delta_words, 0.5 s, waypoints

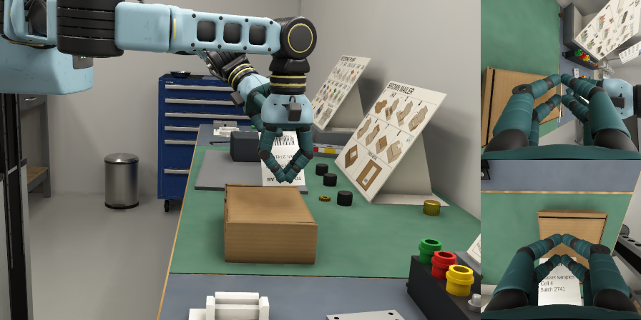R 84 210 845, 3 100 0, -100 3 -6, 0, tips 19 -5 131, 19 8 130, -19 6 130, -19 -7 130. L 91 158 963, 54 58 -61, 4 -74 -67, 0, tips 19 7 131, 19 -7 130, -19 -6 131, -19 7 130. Base. Camera 357, 1 22 98, 100 -4 0

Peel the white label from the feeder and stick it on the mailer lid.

R near 1 tipaway 0t500502499i500496499m500497498r500504499 L right 0t500499499i500503499m500503498r500498499 B493485492
